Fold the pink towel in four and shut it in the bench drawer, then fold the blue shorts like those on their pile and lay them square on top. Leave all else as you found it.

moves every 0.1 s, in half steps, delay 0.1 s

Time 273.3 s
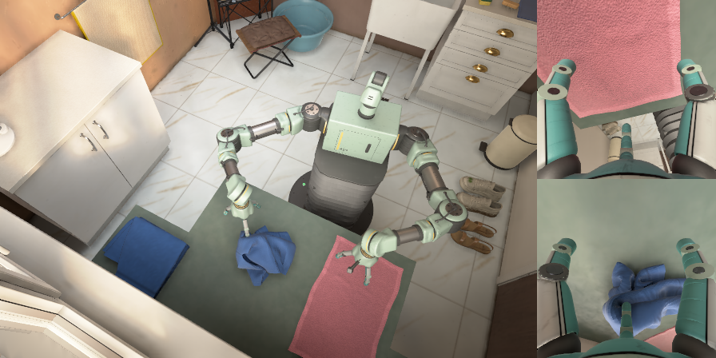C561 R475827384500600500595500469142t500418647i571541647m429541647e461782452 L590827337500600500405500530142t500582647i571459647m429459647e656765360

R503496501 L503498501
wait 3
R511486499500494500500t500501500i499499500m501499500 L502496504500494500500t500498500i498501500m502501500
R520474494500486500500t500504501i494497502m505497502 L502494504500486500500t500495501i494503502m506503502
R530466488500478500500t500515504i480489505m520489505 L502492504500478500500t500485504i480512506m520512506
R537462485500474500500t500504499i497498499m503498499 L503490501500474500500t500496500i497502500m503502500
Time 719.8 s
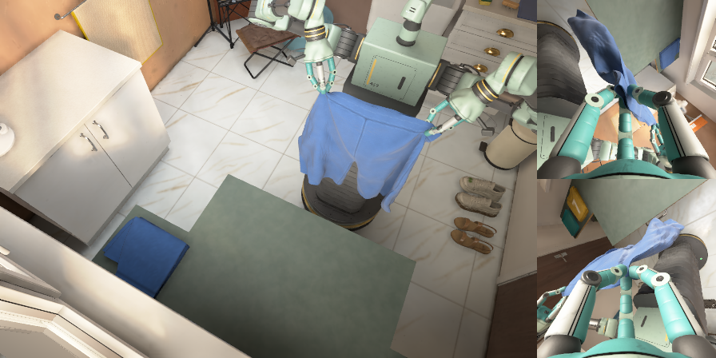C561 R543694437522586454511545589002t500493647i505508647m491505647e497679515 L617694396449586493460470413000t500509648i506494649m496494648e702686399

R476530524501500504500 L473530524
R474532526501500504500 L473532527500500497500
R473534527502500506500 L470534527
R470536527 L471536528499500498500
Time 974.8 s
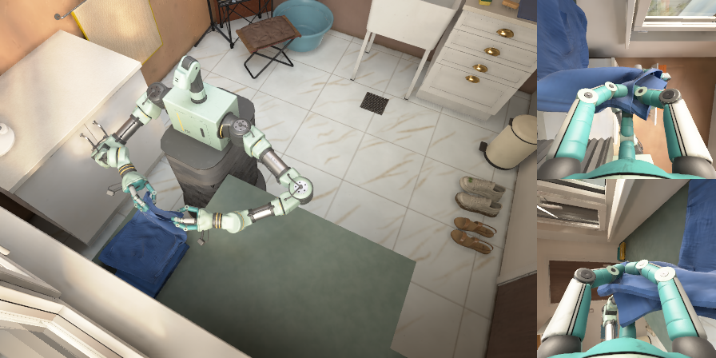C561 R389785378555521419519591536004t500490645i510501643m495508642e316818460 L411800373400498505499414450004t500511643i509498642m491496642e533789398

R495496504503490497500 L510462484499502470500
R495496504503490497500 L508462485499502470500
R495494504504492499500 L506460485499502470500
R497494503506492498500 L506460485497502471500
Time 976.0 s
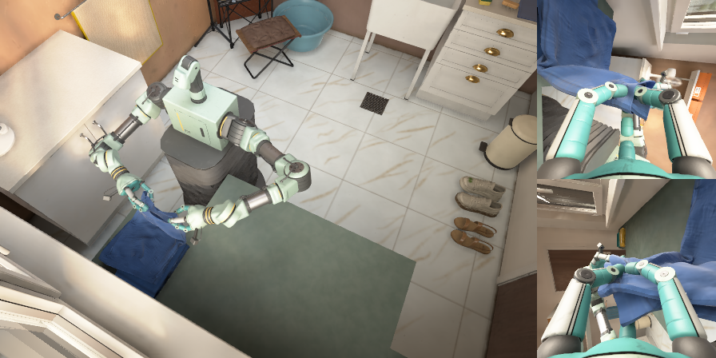C561 R388784378567524429516588544004t500489645i510501643m495508643e315815460 L413786365410542507460422453004t500511643i509498642m491496643e527759398

L503490500499500498500
hold
Li473512478
hold
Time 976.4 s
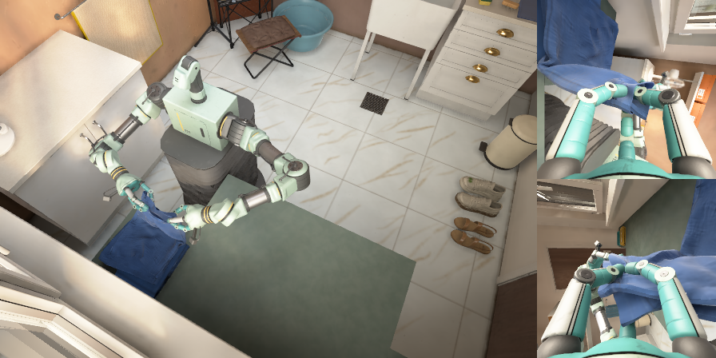C561 R388784378567524430515588544004t500489645i510501643m495508643e315815460 L413785365410544506458422453004t500511644i509498642m491496643e526759398

hold
R493500498504504499500 L501496494501500502500
R491500489506506498500 L497496487
R489500483509506495500 L492496478504500502500e482512481
R488500479509506495500 L490496475e476512478
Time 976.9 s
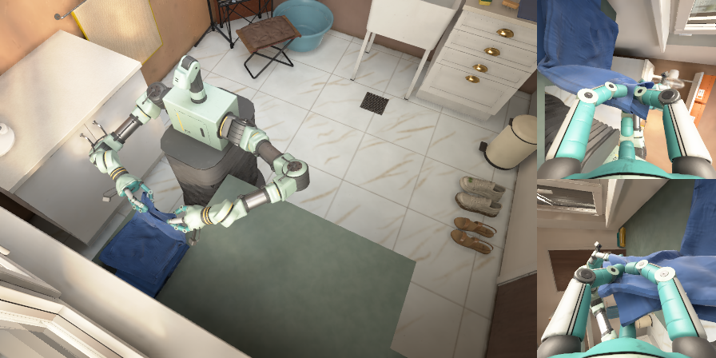C561 R388784376566524429517587545004t500489645i510501643m495508643e315815460 L413785364410544507458423452004t500511644i509498642m491496643e526759398

R488500476511508494500 L487496472506500501500e474510478
R488500473512508495500 L487496472506500501500
R487500472512510495500 L486496470506500501500
R486500470513510494500 L484496469506500501500
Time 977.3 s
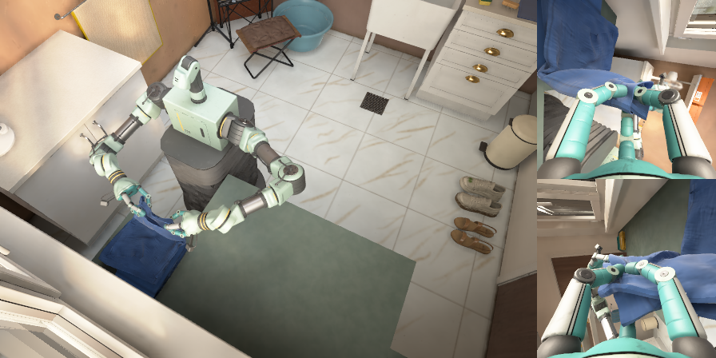C561 R386784372564526428521584549004t500489645i510501643m495508643e316814458 L411785359411544508458424450004t500510644i509498642m491496643e522760395

R484500469512510493500 L483496467506500501500
R483502467512510493500 L482498466507500499500
R480504467512510493500 L479498465508498501500
R479506465512508493500 L478500464510496500500
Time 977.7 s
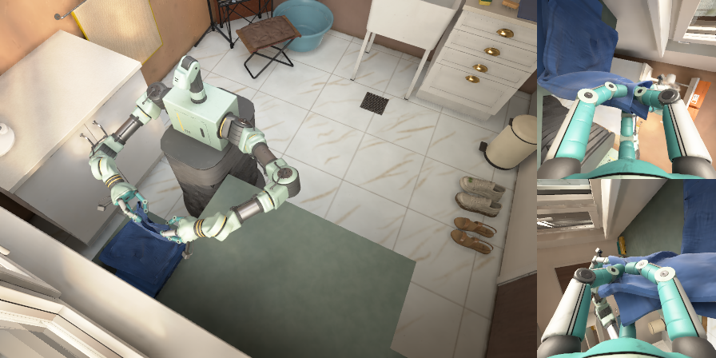C561 R384785365561528426528579554004t500489645i510501643m495508642e318812455 L408785352411544510458427447004t500510644i509498642m491496643e516760391

R478508464514506491500 L478504464511494501500
R477512462514506491500 L478510464513494500500
R477516462514506491500 L478516461513494500500
R477520462514506491500 L478518461513492497500
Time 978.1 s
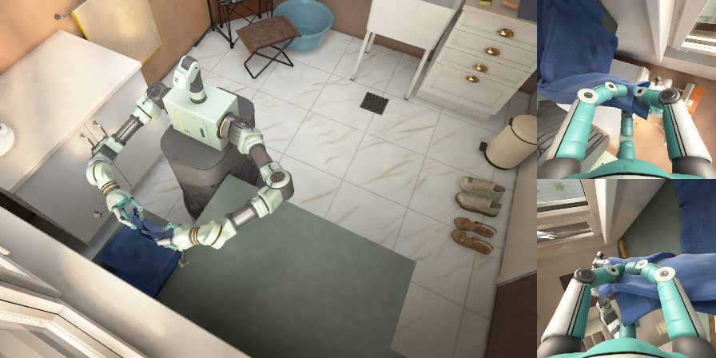C561 R380787359560531427534574559004t500489645i510501643m495508642e320810453 L404787346411544510459431441004t500510644i509498642m491496643e510760387

R477522462514506491500 L478520461513492497500
R477522462514506491500 L477522462513492497500
R478524464512506493500 L478524464514492498500
R478526464512506493500 L478526464514492498500
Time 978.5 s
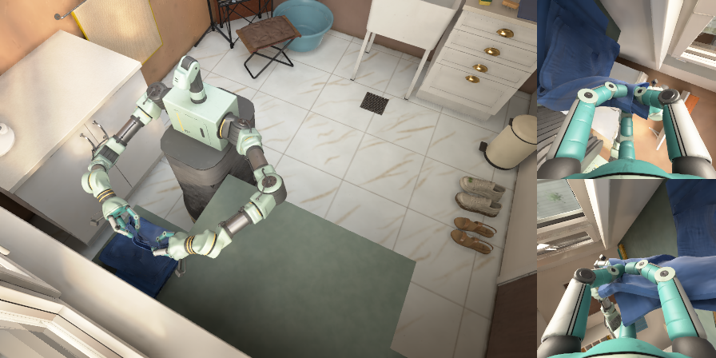C561 R376791352560533427539568563004t500489645i510501643m495508642e322810451 L400791339411545510460436434004t500510644i509498642m491496643e503762384

R479530465514506491500 L479528465514492498500
R479530465512506490500 L479530465514492498500m528516477
R478532467512506490500 L480532467513492497500
R479534468512506490500 L480534467513492497500
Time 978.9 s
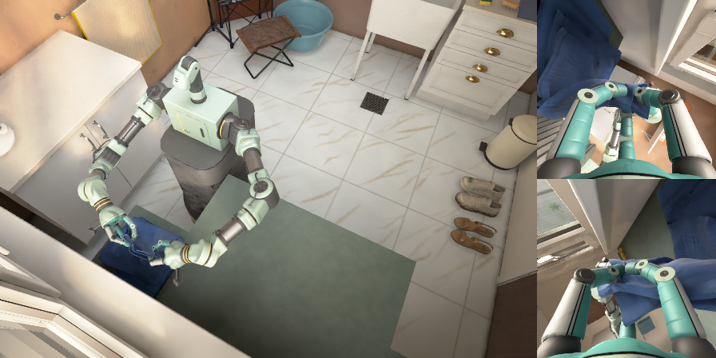C561 R374796347559535428543562566004t500489645i510501643m495508642e324810449 L397796334411545510462441428004t500510644i509498642m491495643e498764382

R480534470514506491500 L482534468513492497500
R481536471514506491500 L483534470514492498500
R483536473514506491500 L484536472514492498500e446524485
R483538473514508491500 L485538473514492498500
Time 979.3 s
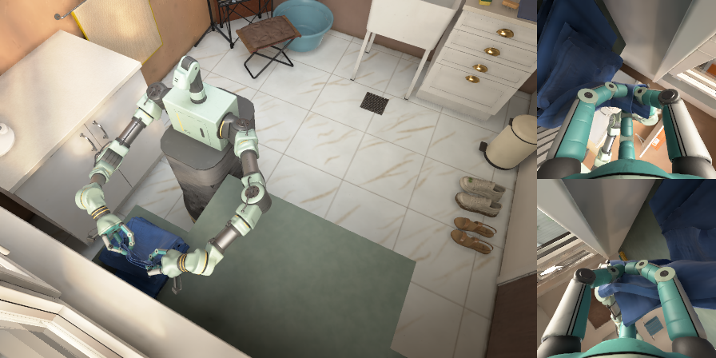C561 R371802341559537428549554568004t500490645i510501643m495508642e327810447 L394802328412546510465448422004t500510644i509498642m491495643e491768379

R484538474514508491500 L484538474513492497500
R484538477512508493500 L485538476515492496500
R485538479512506493500 L486538477515492496500
R486538480514506491500 L489538481515492496500
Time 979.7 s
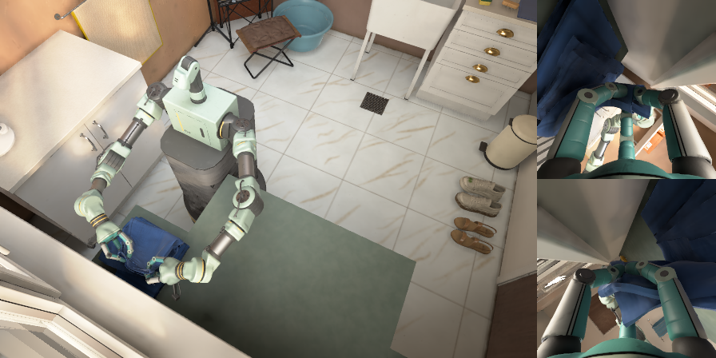C561 R368808336558539429554547570004t500490645i510501643m495508642e330810445 L392808323412546510467455417004t500510644i509498642m491495643e483771377

R486538483514508491500 L489538483516490497500
R487536485515508490500 L489538483516490497500m528516477
R489536486514508491500 L490536485515490496500
R490536488514508491500 L491536486515492496500
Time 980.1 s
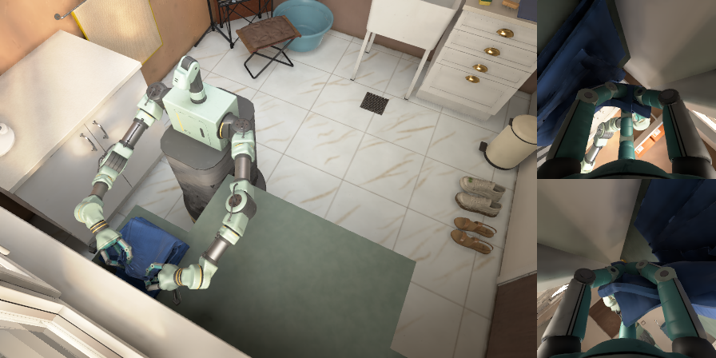C561 R366816333558542430559537571004t500490645i510501643m495508642e334809442 L390816319412547510471464411004t500510644i509498642m492495643e475778376

R491534489512508490500 L493534488513492497500
R492532491512508490500 L495534491513492497500
R492532494511508491500 L495532494513492497500
R495530497512508493500 L496530495513490497500
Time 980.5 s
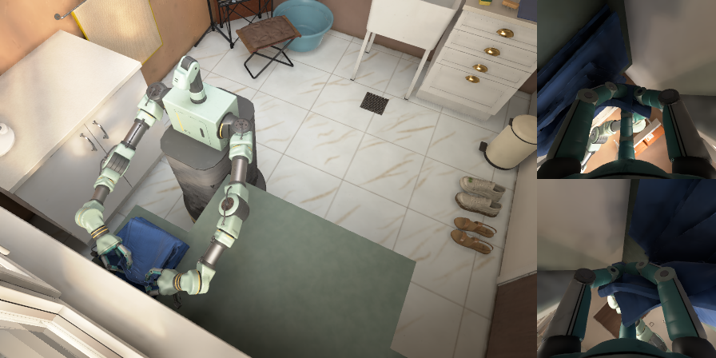C561 R365821330557544431564530571004t500490645i510501643m495508642e337809441 L389821317413548510473471408004t500510644i509498642m492495643e470782376

R496530498512508493500 L497530500514492498500
R497528500511506491500 L497526500513492500500
R496526501509506492500 L498526501512492498500
R497522503508506494500 L498520501510494500500
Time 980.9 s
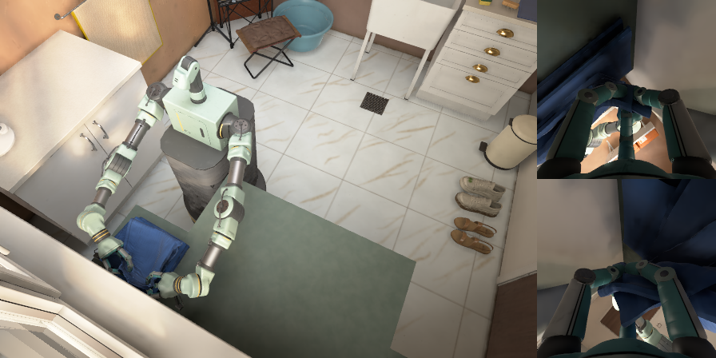C561 R364827329557545431568522570004t500490645i510500643m495508642e340809440 L388827316413548510477479405004t500510644i509498642m492495643e464788376

R498514504 L501514504
R499506506503502497500
L502500509500498500500
hold
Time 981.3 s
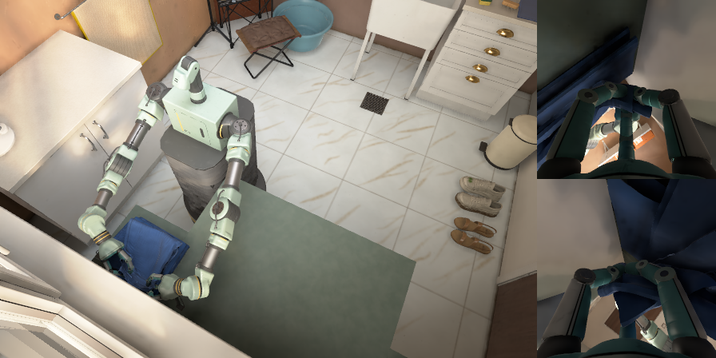C561 R364830328556546431569519569004t500489645i510500643m495508642e340809439 L387830315413548510479482404004t500510644i509498642m492495643e461791376

hold
hold
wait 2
R498494504 L502494506500498500500
Rt500522486i473490480m522482481 L502492506500494500500t500480487i474512480m527516479
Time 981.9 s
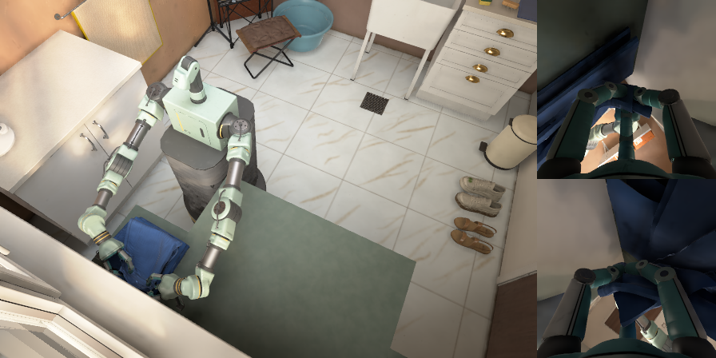C561 R364830328556546431569519570004t500490645i510500643m495508642e341809439 L387830315413548510479482404003t500510644i509498642m492495643e462790376

R498492504t500518489i477492485m518484486 L502492506500492500500t500482488i476510482m525515481
Rt500516490i479493487m516486487 L501492507500492500500t500483490i477510484m524514483
R498492504t500512493i484496491m510489492 L499492506500492500500t500488493i483506490m517510489
Rt500500499i496503500m498496500 L499492506500492500500t500500499i497498499m503502498
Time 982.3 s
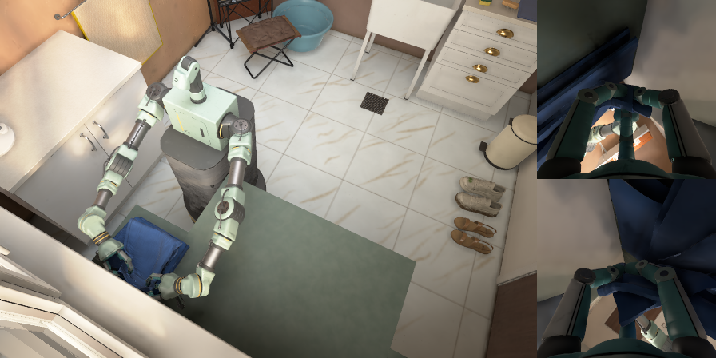C561 R364829328556546431569519570004t500489645i510500643m495508643e341808439 L387829315413548507482482403004t500510644i509499642m492495643e466788376

R498492504t500492501i506509503m489501503 L498492504500492500500t500508502i507492503m493496503
R498492504t500492502i507510504m488502504 L501492504500492500500t500510502i509491504m491494503
R500492503t500489502i511512503m486504503 L498492504499494498500t500512502i512489504m488493503
Rt500494501m492503502 L498492504499494498500t500507501i507494502m492496502
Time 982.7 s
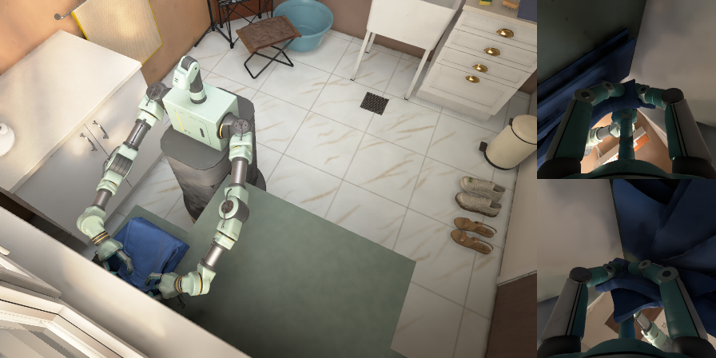C561 R363829328556546431569519569016t500483646i514507645m487509645e341807438 L387829315412548504486482403016t500517646i514493645m487492645e470786375

R501494504t500494500i507504500m494503500 L498492504499494498500t500505501i506496501m494497501
R499494506t500498500m498502500 L498494504500492500500t500503500i503499500
R498492507t500497500i504502500m498502500 L501494504498492501500
R494492508m499501500 L504494505500492500500
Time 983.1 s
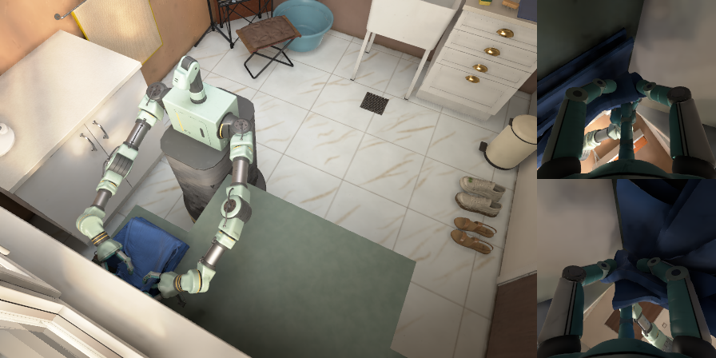C561 R363828327556546431569519570035t500475647i522513647m478512647e342806438 L387828314413549500490482402035t500525647i522487647m478487647e472784375

R487492513 L508494501500492500500
R478494518 L514494498500492500500
R469494523i499499500 L519494495500494500500
R461494528i498499500 L526494491500494500500
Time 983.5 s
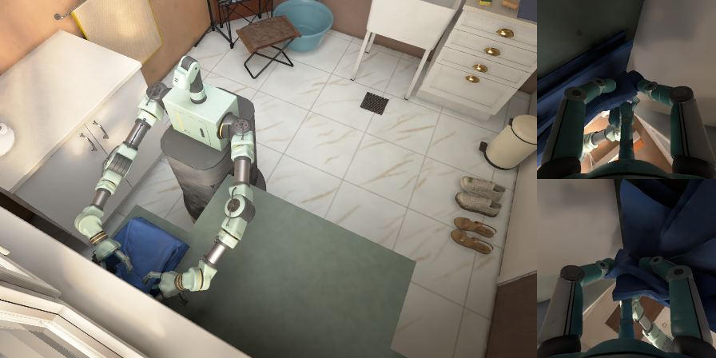C561 R361828328556546431569519570039t500473647i525515647m477513647e340806439 L389828313413548496495482402037t500527646i523487647m477487647e476783376

R456494531 L532494489500494500500
R451494535 L535494486500492500500
R448494535 L535492486500492500500
R444492536 L537490485500492500500
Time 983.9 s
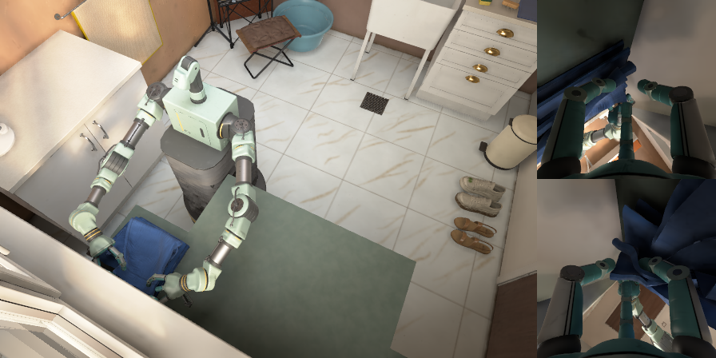C561 R353827332556546431569519569038t500473647i523514647m477513647e333808443 L394827311413548493498482402037t500527646i523487647m477487647e480783376

R446490535 L540490485
R446490535 L538490487499494498500
R450488534 L535490486499494498500
R456488531 L532488489500492500500
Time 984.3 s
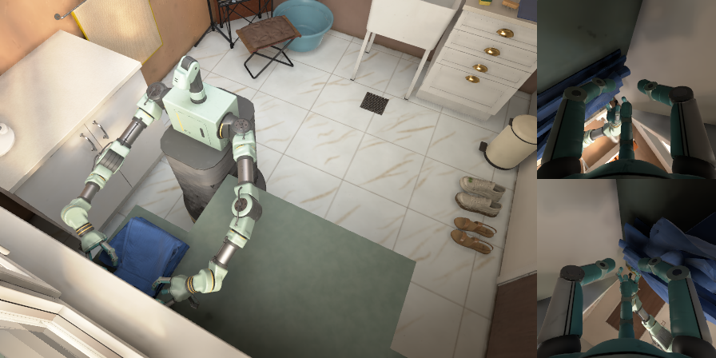C561 R346827336556546431569519569037t500473647i523514647m477513647e329808445 L399827308413548490501482402037t500527646i523487647m477487647e482782376

R461488528 L528488490500492500500e504494502
R469488523 L521486493498492501500
L513488497
R491492510
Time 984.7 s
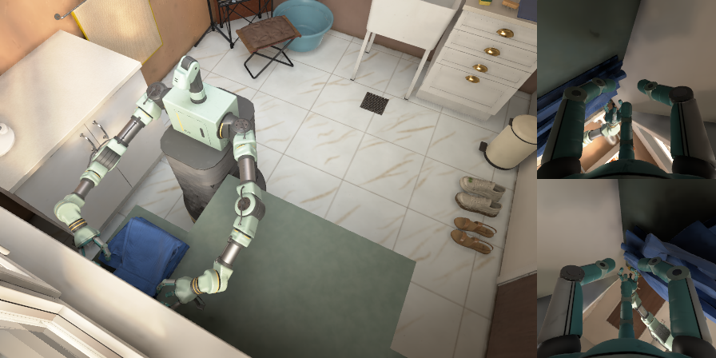C561 R338825340556546431569519569037t500473647i523514647m477513647e324808449 L404825305414548486506482402037t500527646i523487647m477487647e485780376

hold
hold
hold
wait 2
L499496506
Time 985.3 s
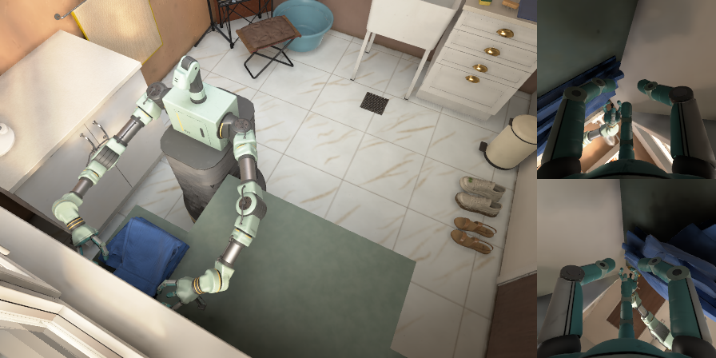C561 R337825341556546431569519569037t500473647i523514647m477513647e324807449 L405825305414548485507482402037t500527646i523487647m477487647e486780376

R501496507
hold
L499496506
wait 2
R503490510501500504500m499500500 L502490512499500496500t500501500m499499499
R504484517505500509500t500499500i501500500m498501500 L503484516497502490500t500502500i502499499m498499499
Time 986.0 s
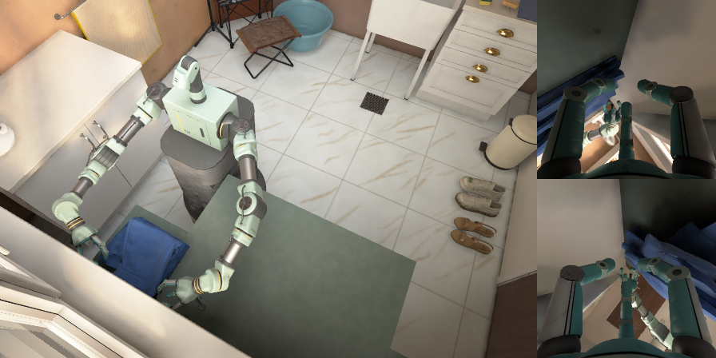C561 R337825341556546431569519569037t500473647i523514647m477513647e323808449 L405825305414548485507482402037t500527646i523487647m477487647e486780377

R505478522506500513500 L505476522494504487500i501499500
R506474526507500515500t500498500i502501500m498501500e489490506 L505474525494504484500t500502500i502498500m498499500
R507474528508500516500 L505472527493504482500
R509474529510502518500t500497500i502502500m498501500 L504472530492504481500t500502500i502499500m498499500
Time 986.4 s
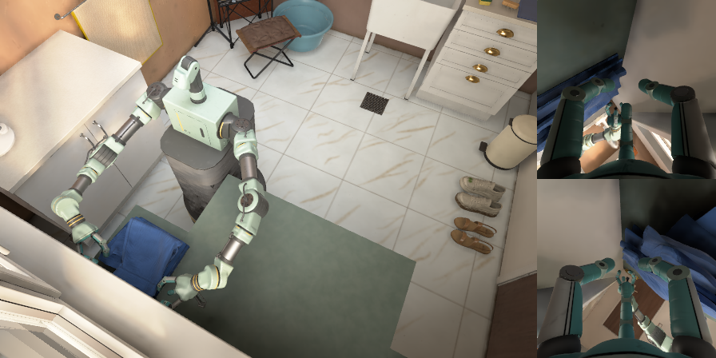C561 R338822344553552433568521570041t500472647i524514647m475514647e320807452 L405822308417554485504479402041t500529646i524486647m475486646e488773378

R510472531509502521500 L506472532491504479500i502499500e508462506
R511472532509502521500t500497500i503501500m498502500 L504472533492506478500t500503500i503499500m497498500e506464511
R511472532511500522500m498501500 L504472536491506476500t500502500e505466509
R514474533512500524500t500498500i503501500m498502500 L501472538490506475500t500503500i503499500m497498500e499460508
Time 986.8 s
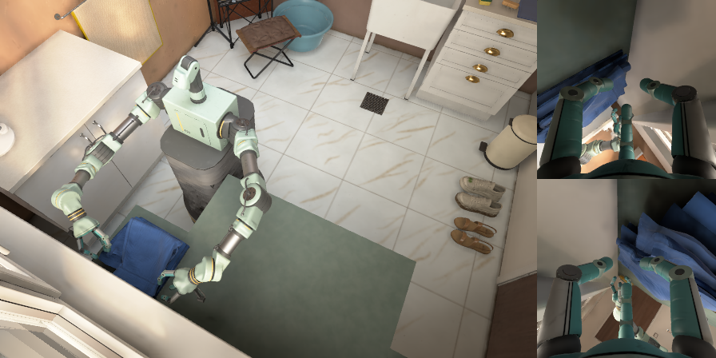C561 R339819348547560435567525570045t500469647i526516647m474515647e318805453 L406819312422561485499475403045t500531646i526485647m474485646e491768379

R514478533515500524500m498501500 L499476540490506475500e498462510
R518480534515500524500t500498500i502501500m498501500 L499478543491506474500t500502500i502499500m498499500e494464508
R520484533516500523500 L496482545495508473500i501499500e486466509
R521484535518498522500t500498500i502501500m498501500 L493484548497508471500t500502500i502499500m498499500e479466507
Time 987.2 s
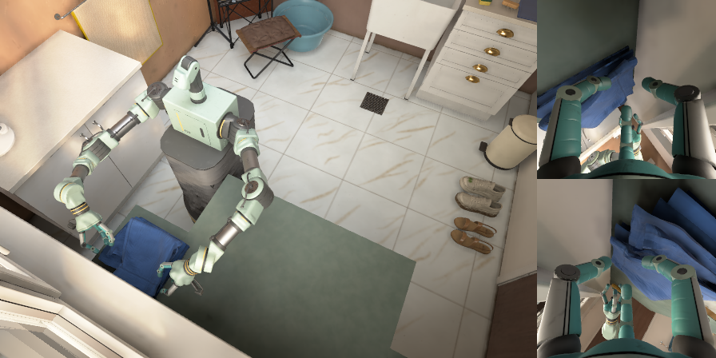C561 R342815353537571441563528573051t500466647i529516647m471517647e315798454 L407815318432571484491470405052t500534646i529483647m471483646e492760382

R522486533521498519500 L490486550499510470500e474468506
R525488534522498518500t500498500i502501500m498501500 L488488551499510470500t500502500i502499500m498499500e471470506
R530488533522498518500 L483486555499510470500e467472504
R533488530522496518500t500498500i502501500m498501500 L480488558499508470500t500502500i502499500m498499500e464474504
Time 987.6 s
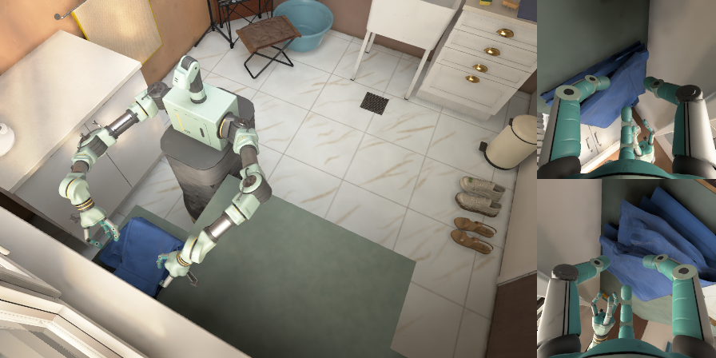C561 R345814358530580448560527576055t500465647i531517647m469518647e315792453 L406814325442580486483471406056t500536647i531483647m469482646e490755383

R533488530521496519500 L479488559499508470500e459476503
R534490529521496519500t500498500i502501500m498501500 L479490559500508469500t500502500i502499500e456480503
R533492530522498521500 L479490556500508469500i501499500e453482503
R531492528522498518500t500498500i502501500m498501500 L476490556500508472500t500502500i502499500m498499500e450482502
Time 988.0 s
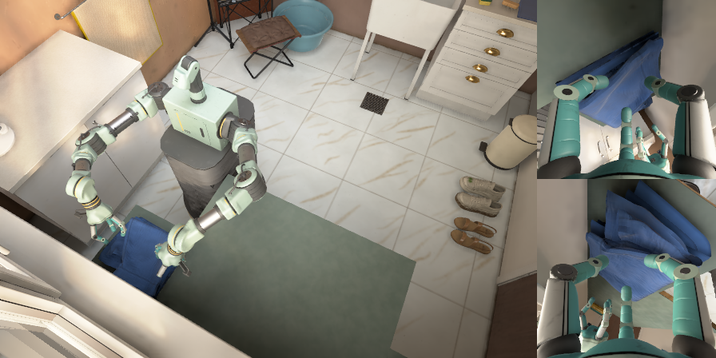C561 R350813363521589460555523580059t500462647i533519647m467519647e319783450 L403813335457590488473475407060t500538647i533481647m467481646e484749384

R530492527522498518500 L478492555500510472500e446480503
R527494527522498518500t500498500i501501500 L479496553500510472500t500502500i502499500
R529496525521496516500 L481498549501510473500i501499500
R525502524521496513500i501501500m499501500 L483500545504508473500i501499500m499499500
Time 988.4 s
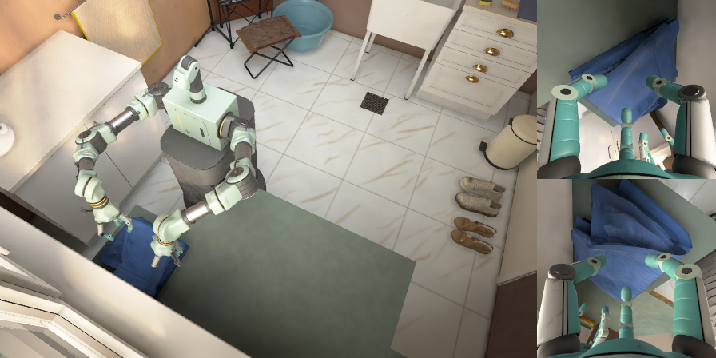C561 R354812367513595470552519583062t500461647i534519647m466520647e323777447 L400812342470595490466479408063t500539647i534481647m466480646e478746385

R524506522522496511500 L483504542505508475500t500501500e441496504
R521512522522498511500t500499500m498501500 L486510540506508476500i501499500m499499500e442502502
R519516520522498511500 L487516537508508478500
R518520519520498509500t500499500i501501500 L488520536506506479500t500501500m499500500
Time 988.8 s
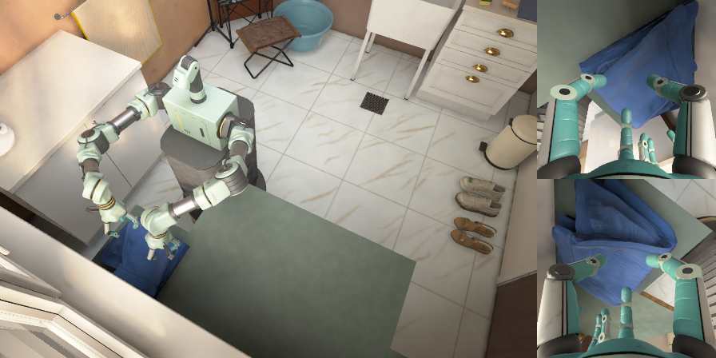C561 R358814371506598484550511586065t500460647i535520647m465520647e330772444 L398814349484599494458488410066t500541647i535480647m465479646e468744386

R517520517519498507500 L488520533507506481500e449514498
R514520517516498507500 L489522530506506482500m499500500
R513518515515498506500 L489520527506506485500
R511518514512498505500 L491518523504504486500
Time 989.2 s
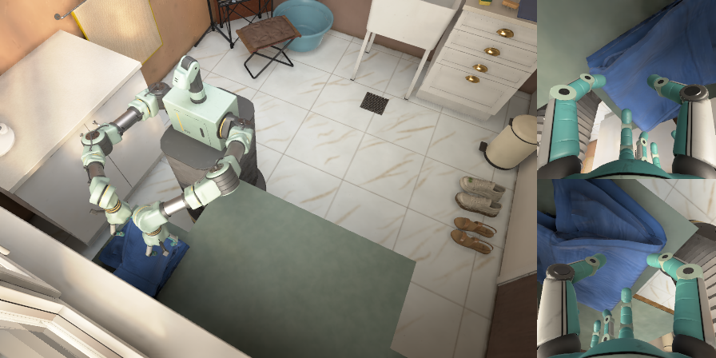C561 R361818373502600494548504587066t500459647i536521647m464521647e334771441 L396818354495600498454496411067t500541647i536479647m464480646e461745386

R509516511509498505500 L494516518502502490500
R504514507 L498514510
R501516504 L499516506
R500518503 L500518503
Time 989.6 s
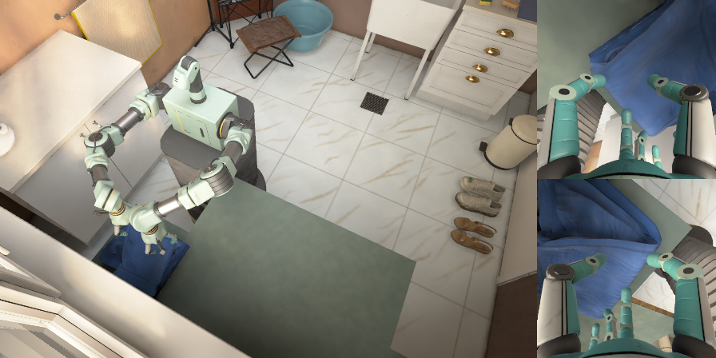C561 R362820375499600499547501588066t500459647i536521647m464521647e336771440 L395820357500600499453499412067t500541647i536479647m464479646e458746387

R500522503 L500522503
R500526503 L500524503e497528487
R500526503 L501526504e498530486
R501528504 L501528504e497534484
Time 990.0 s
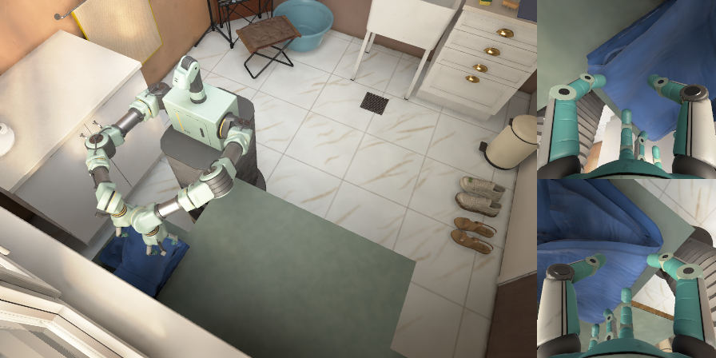C561 R362824375499600500547501588066t500459647i536521647m464521647e336774440 L395824356500600499453500412067t500541647i536479647m464479646e458748386

R501528504 L501528504e497530487
R501528504 L500526503
R500524503 L500526503
R500522503 L500522503
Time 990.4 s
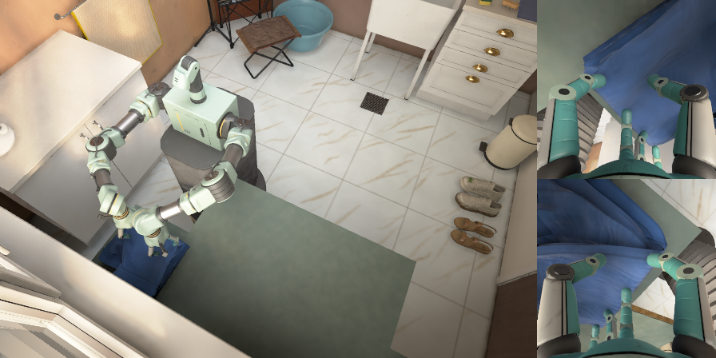C561 R362829375499600499547501588066t500459647i536521647m464521647e335777440 L395829357500600500453500412067t500541647i536479647m464479646e459752384

R500520503 L500520503i501500500
R500516503 L500516503
hold
Ri500500499 L501506502
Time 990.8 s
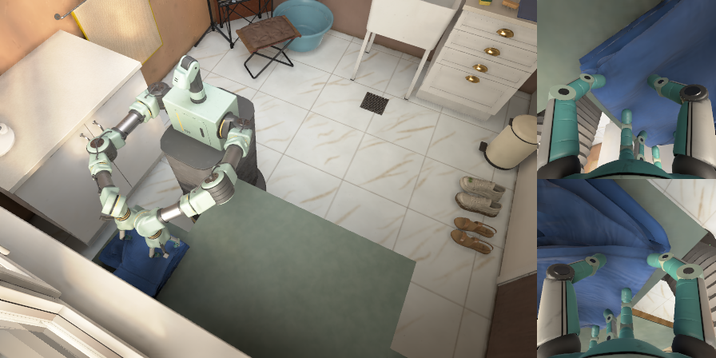C561 R362832375499600500547501588066t500459647i536521647m464521647e334780440 L395832357500600499453500412067t500541647i536479647m464479646e458754383

Rm499500499
Rt500499499
Ri501500500
L500502503
R500496503m499500501 L500496503
R500488503 L500488503
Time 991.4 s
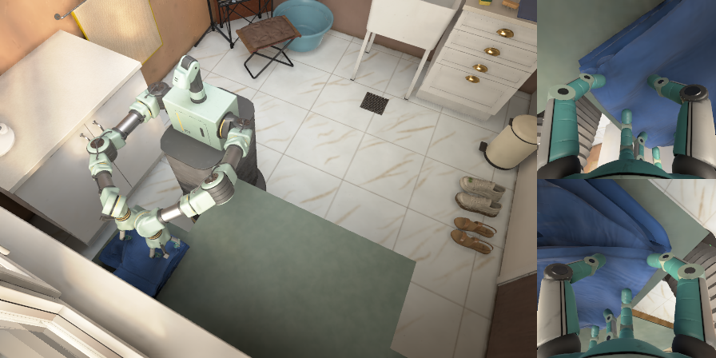C561 R362833375499600499547501588067t500458646i536520646m464521646e334780440 L395833357501600499453500412067t500541647i536480646m464479646e458754383

R500478503 L500478503
R500470503 L500470503i501499500
R500462503 L500462503
R500458503 L500458503i500499500
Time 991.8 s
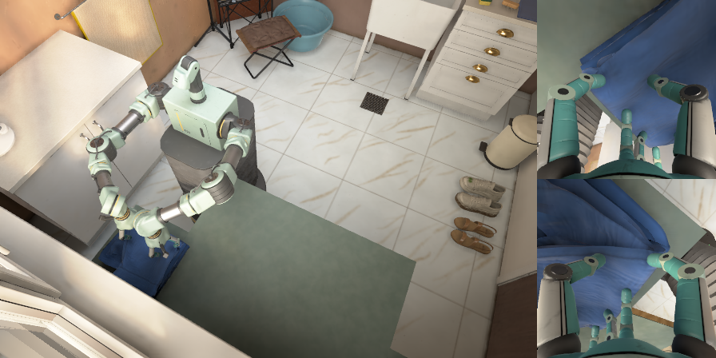C561 R362831375499600500547501588068t500458646i536521646m463521647e335778440 L395831357501600499453500412067t500541647i536479647m464479646e458753383

R499456506499500498500t500499500i501501500 L503456503t500501500i501499500m499499500
R498456507496500498500 L505454503498500504500
R495454512493500498500t500498501i502501501m499501500 L513454503497500505500t500502500m498499500
R490452519492500499500 L521452503496500508500i501500500
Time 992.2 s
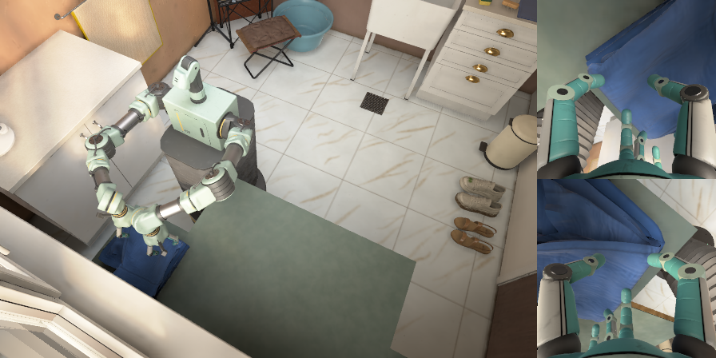C561 R362824375500600499547501588069t500458646i537521646m463521647e335774440 L395824357500600499453499412069t500542646i537478646m464479646e459750384

R488450526490500500500t500498500i502501500m498501500 L528452503494500508500t500503500i502499500m498499500
R484452531490500500500 L534452503494500508500t500502500
R481456534490500500500t500498500i502501500m498501500 L538454502494502508500t500502500i502499500m498499500
R478458536489500499500 L540458501495502509500m498499500
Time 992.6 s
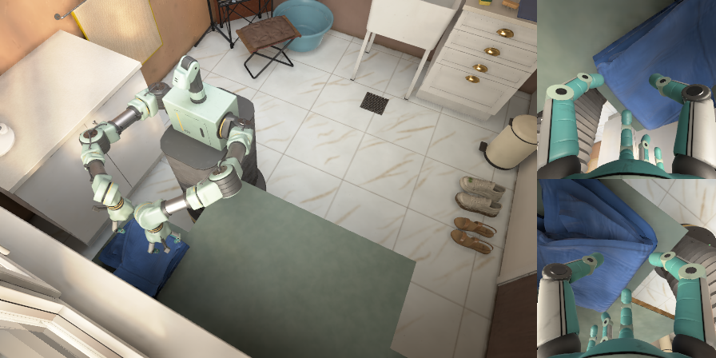C561 R360816378500600493547506588073t500455646i539522647m462522647e328770445 L400816357495600496453494412073t500545646i539478646m462478646e469744386

R478462536489498499500t500498500i502501500m498501500 L541464502495502509500t500502500i502499500m498499500
R477466538486496499500 L541466502495504512500
R477470538486496499500t500498500i501501500m498501500e454508535 L542468504495504512500t500502500i502499500m498499500
R474470540486494499500i501501500 L542468504493504514500
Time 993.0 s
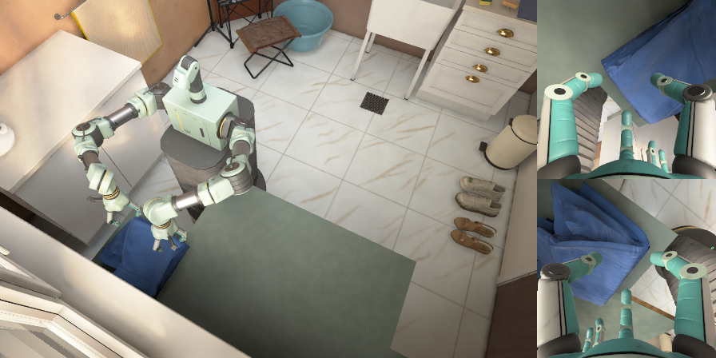C561 R357811383500599487547511588077t500453647i540523647m460523647e322768450 L405811356490599493452489413077t500546646i540477646m460477646e476743387

R474474540486494499500t500498500i501501500m498501500 L542472504492504512500t500502500i502499500m498499500
R472474541486494499500t500499500 L543474501492504512500
R471476540486496499500t500499500i502501500m498501500 L544476503493506511500t500502500m498499500
R469478541486496499500t500499500 L544478503493506511500
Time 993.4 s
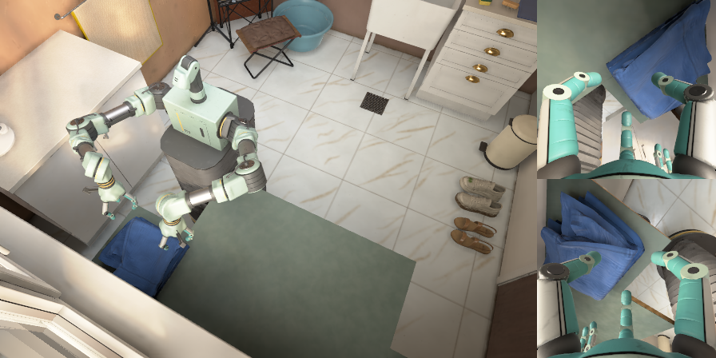C561 R352806389501598478544519588080t500452647i541524647m458524647e312769459 L413806356482598489451482415081t500548646i542476646m458476646e491742389

R471482540489496499500t500498500 L544480503493506511500i501499500
R472484541489496499500 L543484501493504511500t500501500
R472486539489496499500i501501500m499501500 L540486501495504509500t500501500i502499500m499499500
R474488537489496499500 L538490502495502509500
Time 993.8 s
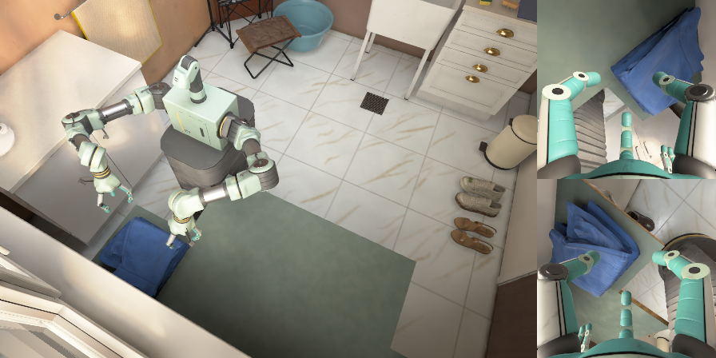C561 R347804395502596471542525587083t500450647i543525647m457524647e306770466 L420804356475596486450475417083t500549646i543475646m457476646e501744391

R476492533492496499500t500499500i501501500m499501500 L535490502496502508500t500501500m499499500
R477494532492498499500 L533492502496502508500
R482496525494498499500 L525494502497502505500
Ri501500500m499500500
